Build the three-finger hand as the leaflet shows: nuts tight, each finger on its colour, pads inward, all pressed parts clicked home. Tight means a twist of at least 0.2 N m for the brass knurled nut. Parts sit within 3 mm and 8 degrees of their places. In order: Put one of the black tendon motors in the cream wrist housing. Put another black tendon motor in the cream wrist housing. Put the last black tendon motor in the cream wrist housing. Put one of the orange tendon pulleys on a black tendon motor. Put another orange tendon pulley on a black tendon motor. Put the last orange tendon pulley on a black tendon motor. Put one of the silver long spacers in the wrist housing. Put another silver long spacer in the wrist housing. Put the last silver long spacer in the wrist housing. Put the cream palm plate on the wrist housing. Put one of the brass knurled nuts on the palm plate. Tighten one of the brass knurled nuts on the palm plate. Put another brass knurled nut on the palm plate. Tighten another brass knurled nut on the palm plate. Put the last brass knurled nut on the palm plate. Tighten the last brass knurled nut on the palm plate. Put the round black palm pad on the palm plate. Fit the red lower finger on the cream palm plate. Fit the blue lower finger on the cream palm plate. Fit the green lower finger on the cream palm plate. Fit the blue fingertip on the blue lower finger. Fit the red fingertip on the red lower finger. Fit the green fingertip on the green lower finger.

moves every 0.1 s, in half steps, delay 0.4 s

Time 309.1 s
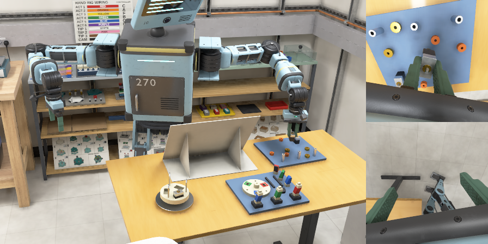C527 R365716663499600501445499584110e329656730 L640737687500600500400500504022e616655756

L439458403e513504425
L425466410
L414472415
L406482424500498500500
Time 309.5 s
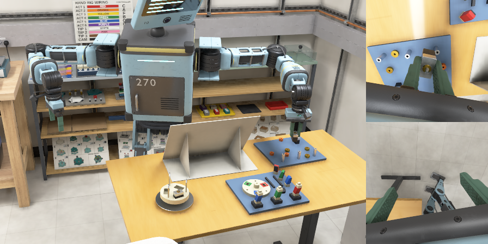C527 R365717663499600501445499584110e329656730 L631725662500600500400500504022e620655740

L399486432
L393492440499500502500
L388496444
L388500448
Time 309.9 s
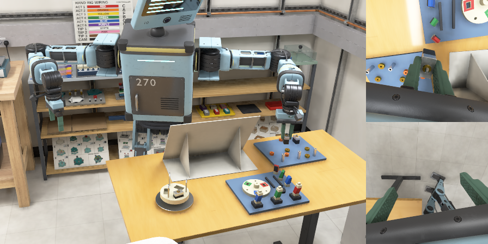C527 R365716663499600501445499584110e329656730 L615720646500600500400500504022e622656723

L387502450
L387504453e472498410
L386504452
L386504452
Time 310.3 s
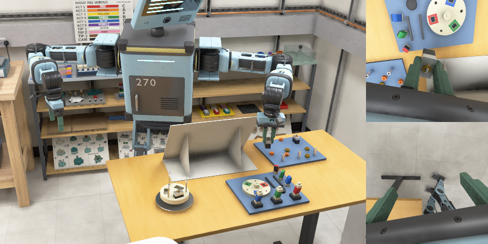C527 R365716663499600501445499584110e329656730 L588719633500600500400500504022e620657706

L385508456
L385512456
L384514458
L383516460499498502500e428506417
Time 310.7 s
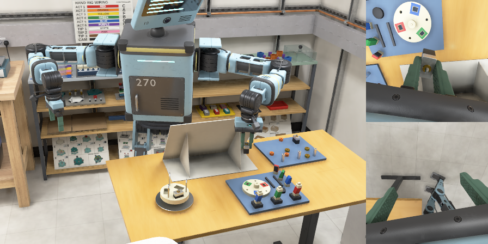C527 R365716663499600501445499584110e329656730 L563720623500600500400500504022e612657686

L385516461
L385518461
L385524463
L384524465
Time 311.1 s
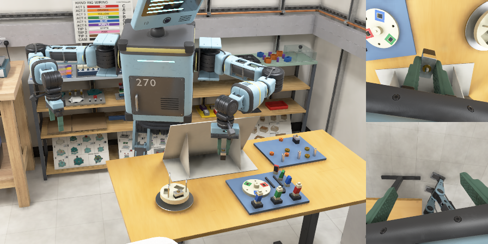C527 R365716663499600501445499584110e329656730 L538723614500600500400500503022e598659667

L384524465
L386528466
L392538468
L417562474
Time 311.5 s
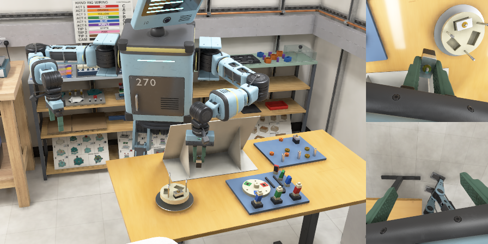C527 R365716663499600501445499584110e329656730 L513728606500600500400500503022e578662652

L443582482
L472576491
L492554495
L502528497
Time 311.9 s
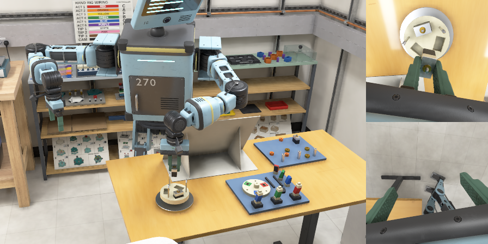C527 R365716663499600501445499584110e329656730 L493737600500600500400500503022e556668644

hold
hold
hold
hold
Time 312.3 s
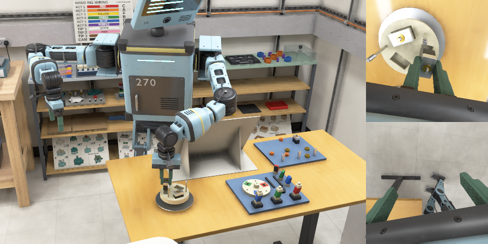C527 R365716663499600501445499584110e329656730 L489749599499600499400499503022e550675644

L502504501
L502506501
L500508500501500498500
L501506498
L500508500
L500510500
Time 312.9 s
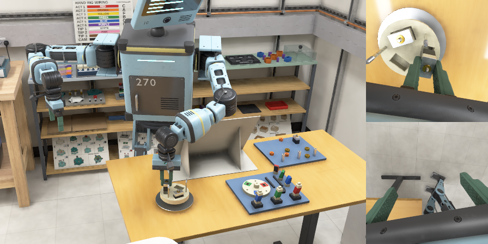C527 R365716663499600501445499584110e329656730 L490750599499600499400499503022e550675645

L500510500
L500510500
L500510500
L500510500
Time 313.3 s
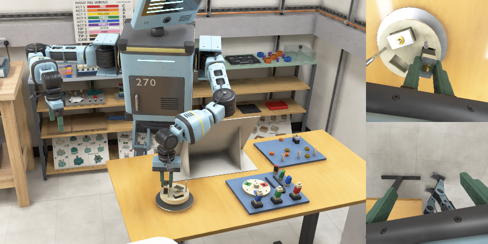C527 R365716663499600501445499584110e329656730 L490751599500600500400500503022e549676645

L499510502
L499510502
L500510500
L500510500
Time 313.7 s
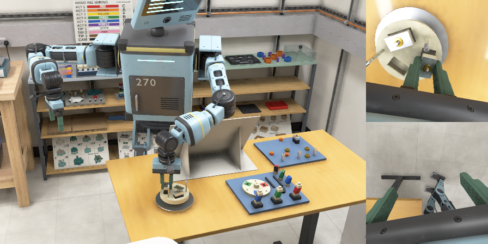C527 R365716663499600501445499584110e329656730 L490754599500600500400500503022e549677645

L500510500
L500512500
L500500500
hold
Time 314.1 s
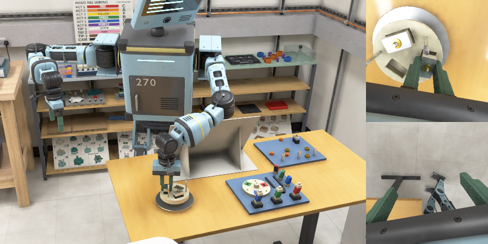C527 R365716663499600501445499584110e329656730 L490756599500600500400500503022e548678645

hold
hold
hold
hold
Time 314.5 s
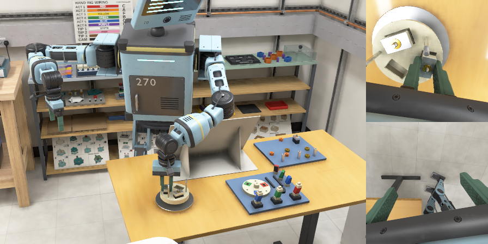C527 R365717663499600501445499584110e329656730 L490756599500600500400500503022e548679645

L500500500500500500514
L500500500500500500509
hold
hold
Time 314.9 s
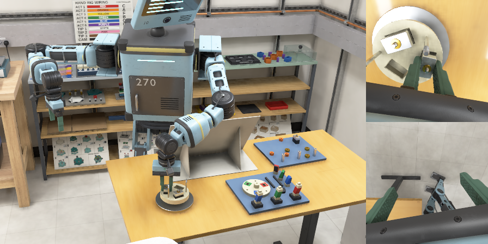C527 R365716663499600501445499584110e329656730 L490756599500600500400500503022e548679645

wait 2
L500480500
L503456499
L520428506500498500500
L545416515502498501504
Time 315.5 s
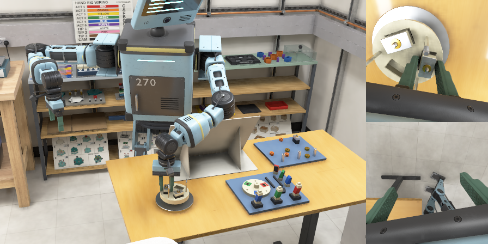C527 R365716663499600501445499584110e329656730 L490756599500600500400500503031e548679645

L577424524500496500500
L602446533500496500500
L615460537502496501500
L619462537503496499500
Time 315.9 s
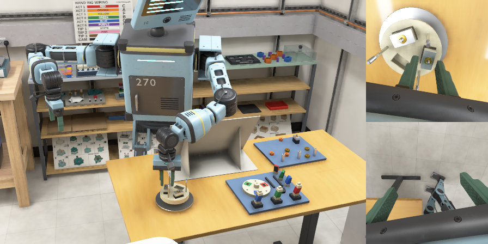C527 R365717663499600501445499584110e329656730 L493745600500600500400500502031e556671645

L618462539501496498500
L617464540500496500500
L619468542502494501500e592474572
L619472542e583474578
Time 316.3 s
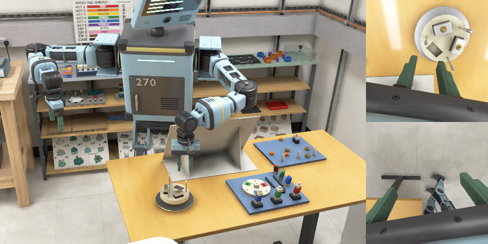C527 R365716663499600501445499584110e329656730 L514733607499600500400499499035e580665653

L617476543501496498500
L617478543501494498500
L618484546
L618486546500496500500
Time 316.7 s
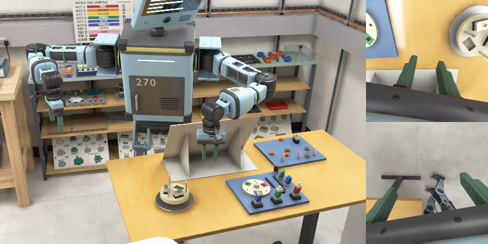C527 R365717663499600501445499584110e329656730 L540725615499600500400499496035e600660669

L616488549500494500500
L616490552
L616494552503496499500
L615498551501494498500
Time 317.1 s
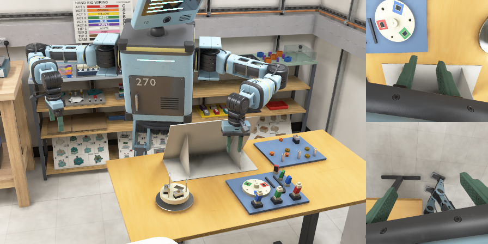C527 R365717663499600501445499584110e329655730 L565721625500600500400500493035e614658689

L615500554501494498500
L614504560500496500500
L609508567500496500500
L604510570500494500500e502498578
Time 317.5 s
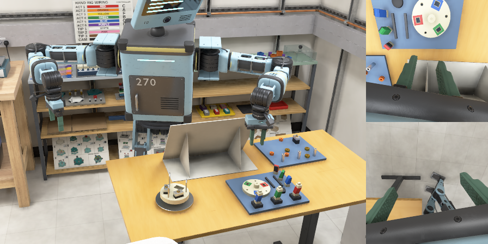C527 R365716663499600501445499584110e329655730 L594719637499600500401499488035e620656709

L597514578501494498500e497502577
L588520584500494500500
L583526592500494500500
L576530600
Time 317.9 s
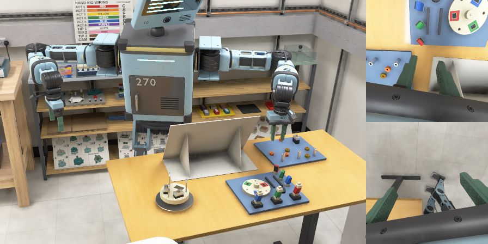C527 R365716663499600501445499584110e329655730 L618720651499600500401499485035e622655727

L565534605501496498500e482496572
L554536607501494498500e479498570
L546540609500494500500e475498572
L539542612500496500500e472498568
